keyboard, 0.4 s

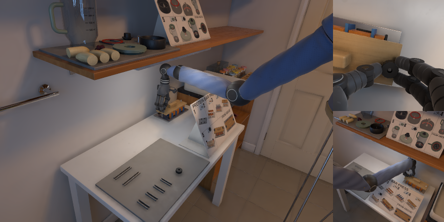R 17 652 1301, -1 100 0, -49 -1 -87, 19, tips 0 -22 176, 15 20 177, -15 19 177. Base. Camera 732, 3 46 89, 100 -6 0

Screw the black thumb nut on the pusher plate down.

> d2 s1 e49 j1 x15
